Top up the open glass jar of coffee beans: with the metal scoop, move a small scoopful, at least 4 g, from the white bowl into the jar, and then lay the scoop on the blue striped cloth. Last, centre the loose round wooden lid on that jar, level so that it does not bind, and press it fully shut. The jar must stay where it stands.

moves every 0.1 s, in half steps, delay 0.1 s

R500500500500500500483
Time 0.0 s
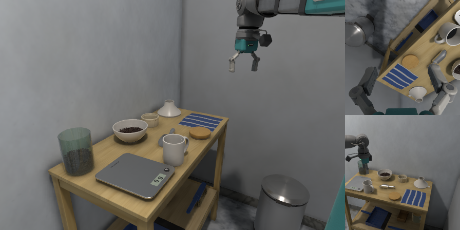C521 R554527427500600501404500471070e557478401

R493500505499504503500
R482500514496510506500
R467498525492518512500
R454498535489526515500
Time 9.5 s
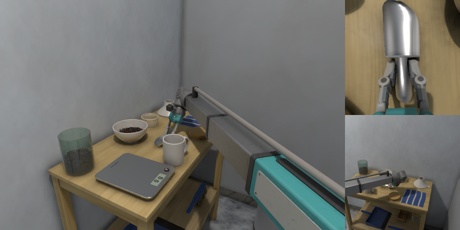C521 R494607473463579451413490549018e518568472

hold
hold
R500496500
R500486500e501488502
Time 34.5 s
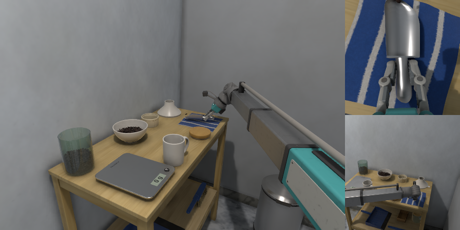C521 R542606518442579520520489597016e570567483

hold
hold
hold
hold
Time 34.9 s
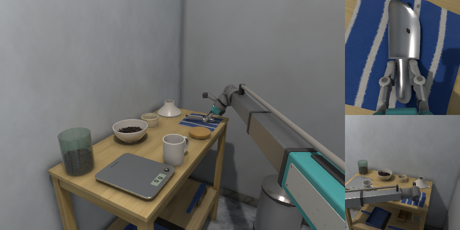C521 R542606518442579521520489597016e570568482

hold
hold
R500500500500500500522
hold
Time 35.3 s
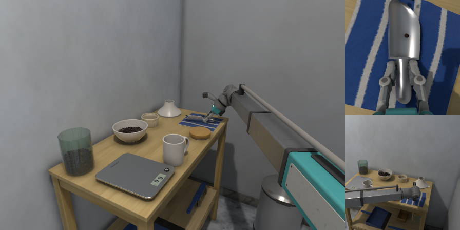C521 R542606518442579521519489597017e570567482

hold
hold
hold
hold
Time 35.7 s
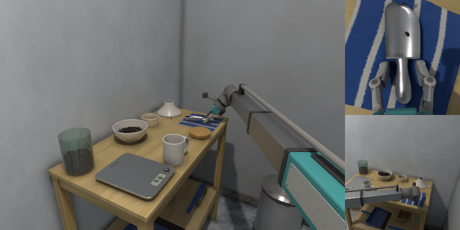C521 R542606518442579520519489597038e570567482

hold
hold
hold
R502490499501500508500
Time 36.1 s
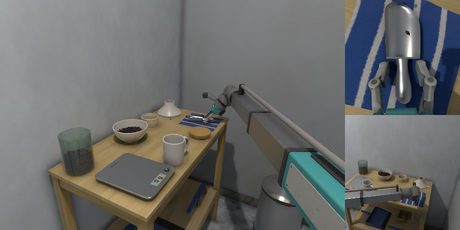C521 R542606518442579520519489597038e570567482

R504482498503498516500
R508472499501498523500
R508466499497498529500
R509470496497498525500
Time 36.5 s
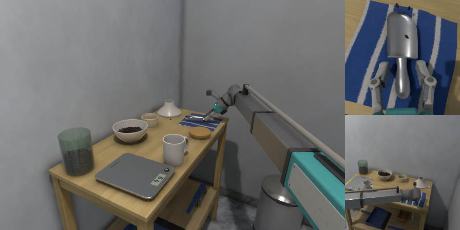C521 R543601518430568520520492598038e577567482

R507476497501498519500
R503484497513498510500
R500488496527498502462
R499490492535498496500
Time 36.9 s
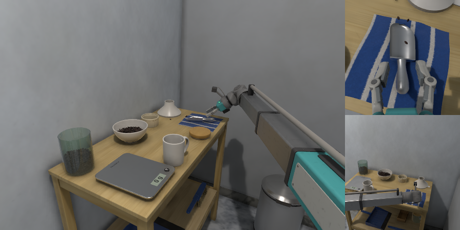C521 R544597517424560525519484597038e580567479

R497490488536496493500
R497488482534494494500
R496488476534490494500
R496490465534486492500
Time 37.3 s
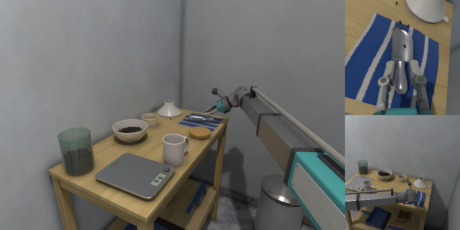C521 R544595513425556536513459590010e579567470

R492492456531484491500
R490494450527480491500
R488494446527476491500
R489494444527476491500
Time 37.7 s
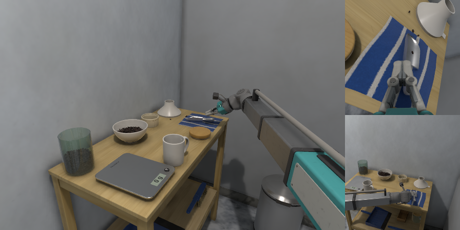C521 R542593503424553537497440580000e578567459

R489494442525476492500
R489494444527476493500
R488494446527478493500
R489494448529480492500
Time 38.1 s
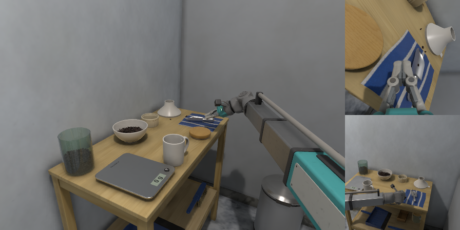C521 R539592491421551534480426564000e577567448

R491492454529482492500
R493492457532484493500
R494492461534488492500
R496490465533490490500
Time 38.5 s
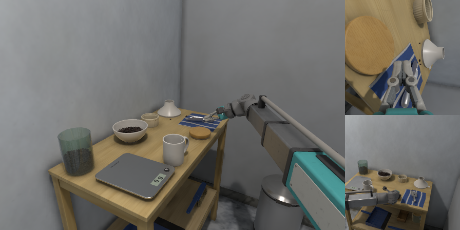C521 R538591481420547537469415542000e576567438

R497490467533492490500
R498492475527494493500
R499494483519496494500
R501496493
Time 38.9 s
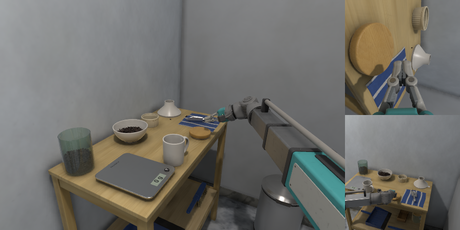C521 R537589476421544542462410522000e575567429

R501498497
R500500500500500500500
hold
R496500502
R482502508499500498500
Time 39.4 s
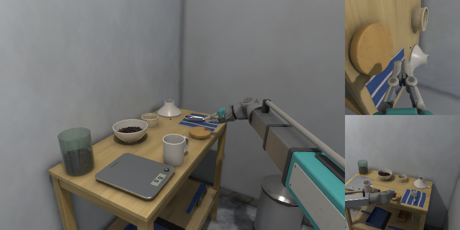C521 R537589475421544542461410521000e575567429

R463506516498498496500
R440512527497498493500
R422518537495500489500
R421528540491500484500
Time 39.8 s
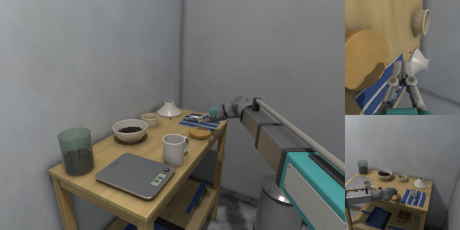C521 R525591481423549541457413523000e564567435

R427536537488500477500
R445542530486500471500
R463546520485500469500
R490540506484502472500
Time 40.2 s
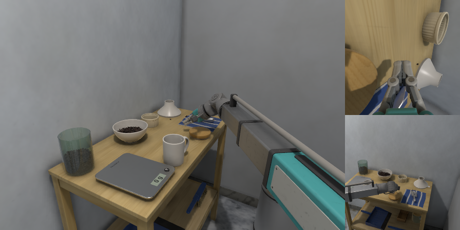C521 R512600488434567535441426531000e548567445

R508530494488502477500
R525516487495500487500
R532506482
R535500481499500498500
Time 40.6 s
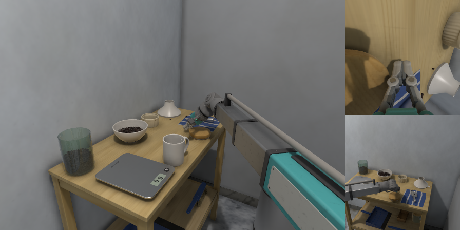C521 R516604485442575531434434535000e548568445

R535500481
R529500486
R521498487501500502500
R509488496505500511500
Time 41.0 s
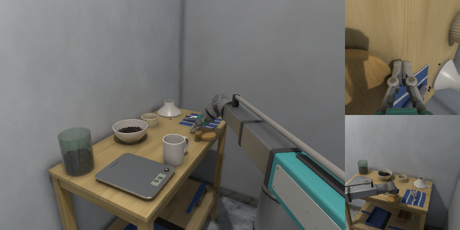C521 R523604482442575531433434535000e553567441

R498476501510500518500
R500466500513500525500
R508456494516500532540
R525448483518500533540
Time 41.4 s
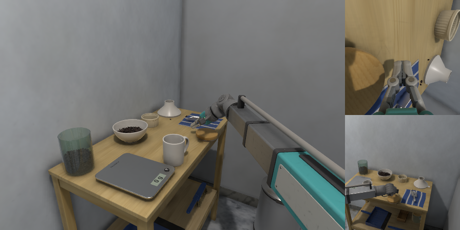C521 R523597482430561537446421529000e559568438

R539444475518500533540
R549440466518500533540
R554440462518500533539
R559438455518498533500
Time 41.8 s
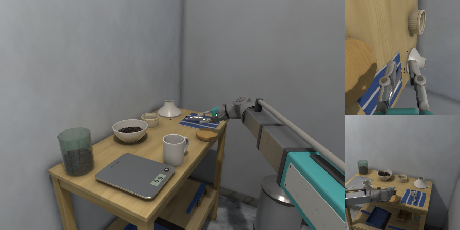C521 R533585475418537544468407517026e573567428

R562436452518498533500
R565436449517500534500
R566438446516500532500
R555450455515500526500
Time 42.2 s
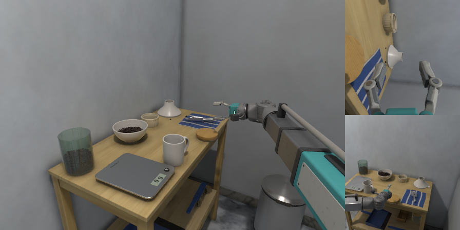C521 R547572464412510547491401505048e587567416

R541464468510500520500
R522480484505500511500
R507492495
hold
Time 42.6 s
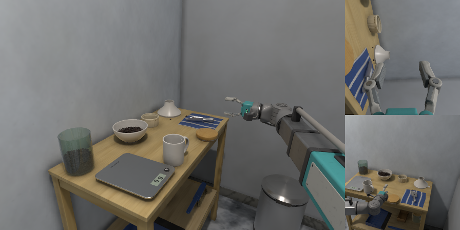C521 R553567460412500547500400500048e592567411

hold
R500502500
R500512500e500512500
R500524500e500526500
R500538500e500536500
R500546500e500542500
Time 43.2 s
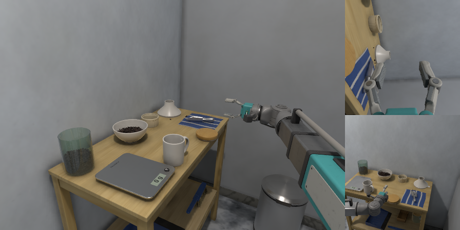C521 R553571460412500547500400500048e592572411

R500556500e500544500
R500554500e500544500
R500552500e500544500
R500550500e500544500
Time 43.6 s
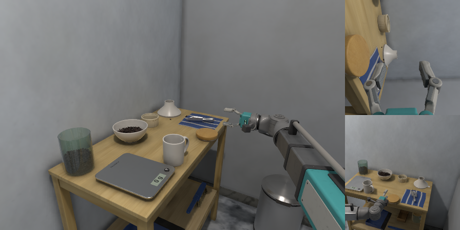C521 R553582460412502547499400501048e592582411

R500550500e500544500
R500548500e500544500
R500550500e500544500
R500550500e500544500
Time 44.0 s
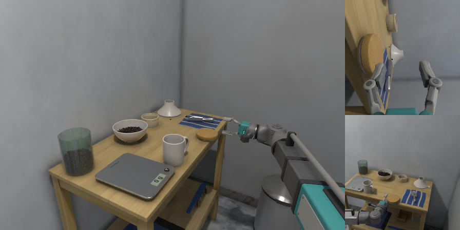C521 R553591460412502547498400501048e592590411

R500552500e500544500
R500550500e500544500
R500548500e500544500
R500544500e500544500
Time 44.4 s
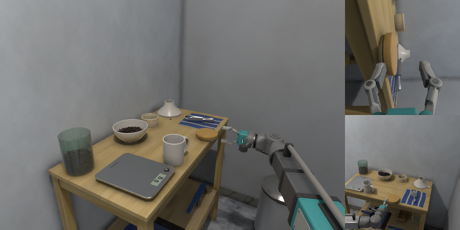C521 R553602460412502547498400501048e592602411

R500534500e500542500
R499520498e500526500
hold
R502498499
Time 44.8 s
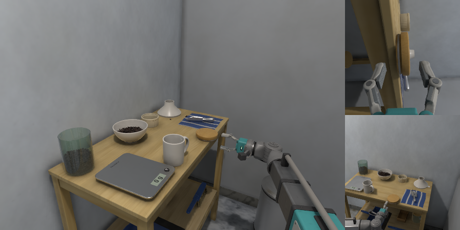C521 R553608460412500547500400500048e592608411

hold
R500500500
hold
R499500503
R497498512
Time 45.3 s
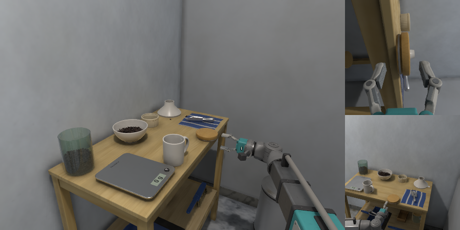C521 R553608460412500547500400500048e592608411

R490498522501500502500
R485498532
R484498533
R482500529
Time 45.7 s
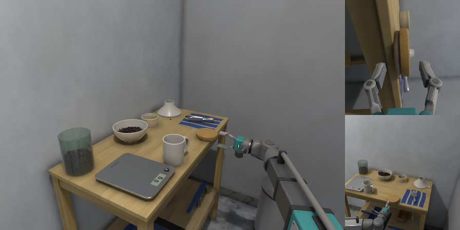C521 R550608466412499547500400500048e590608417

R484500520
R489500515
R493498509
hold
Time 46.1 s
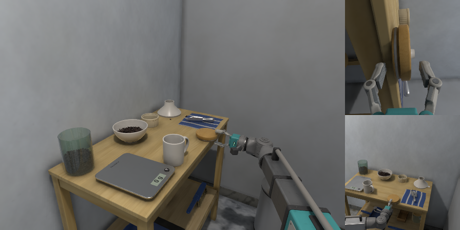C521 R548608469412499547501400500048e588608421

hold
R500500500500500500460
R500500500500500500460
R500500500500500500460
R500500500500500500460
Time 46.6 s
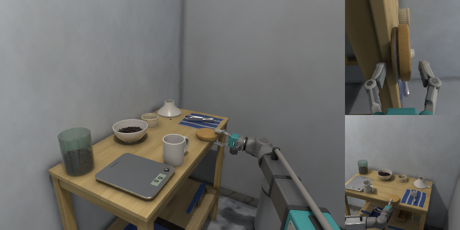C521 R547608470412499547501400500044e587608421

R500500500500500500462
hold
hold
hold
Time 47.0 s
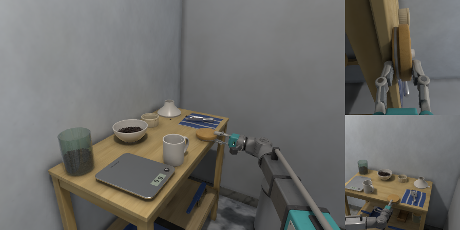C521 R547608470412499547501400500025e587608421

hold
hold
R500498500
R500490500e500490500
R500474500e499476498
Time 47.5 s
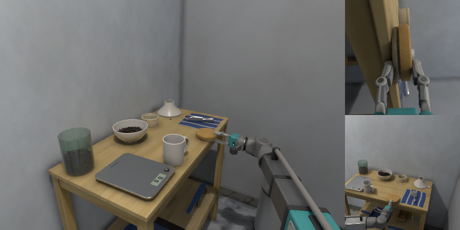C521 R547607470412499547501400500024e587607421

R499460498e499462498
R500450500e499456498
R500440500e500456500
R500442500e500456500
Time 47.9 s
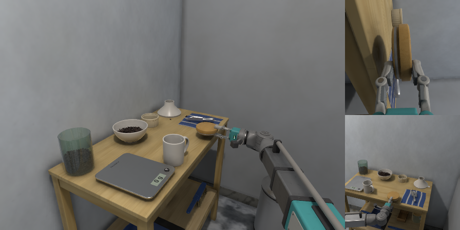C521 R547597470412498547502400499024e587598421

R500446500e499456498
R500450500e500456500
R500450500e499456498
R500446500e499456498
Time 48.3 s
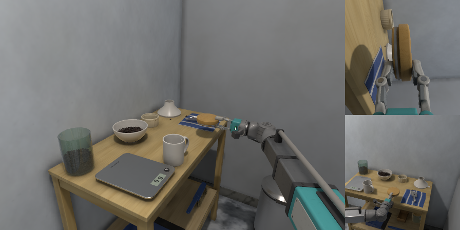C521 R547588470412498547502400499024e587591421

R500448500e499456498
R500450500e499456498
R500452500e499456498
R500458500e499456498
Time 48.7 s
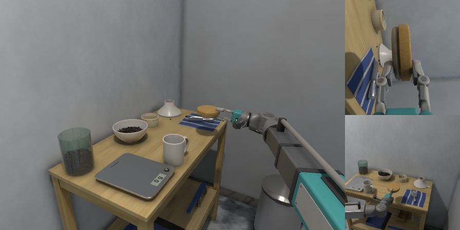C521 R547577470412498547502400499024e587578421

R499472498e499468498
hold
hold
hold
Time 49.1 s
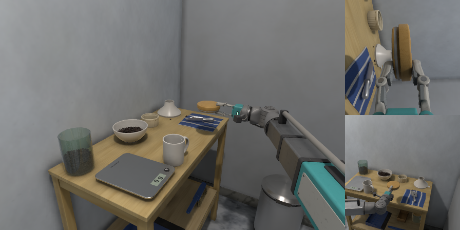C521 R547574469412499547500400500024e587574421

hold
R497498499
R482498488501498502500
R463496474501496502500
R440494460501494502500
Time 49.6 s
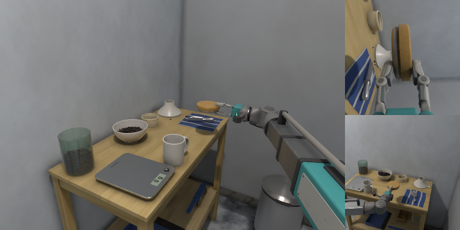C521 R545574468411499546501400500024e584574419

R423494450502492504500
R411492444502492504500
R411492442502492504500
R413492443502492504500
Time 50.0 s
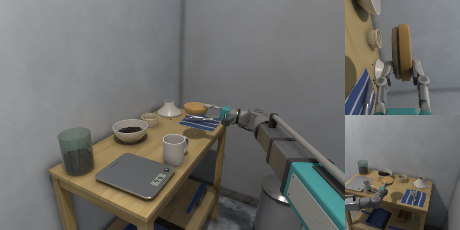C521 R530573459409497542503400499024e574574412

R416492444503490503500
R413494443503490503500
R414494445502490504500
R413496443499492503500
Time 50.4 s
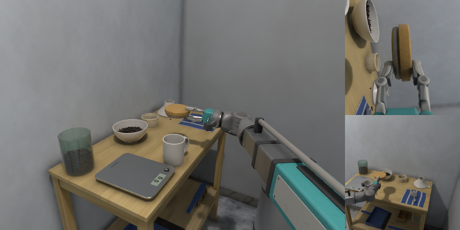C521 R508571445407494535506400497024e555574401

R414498445500492500500
R413498443500490500500
R413498443500490500500
R416498444500492500500
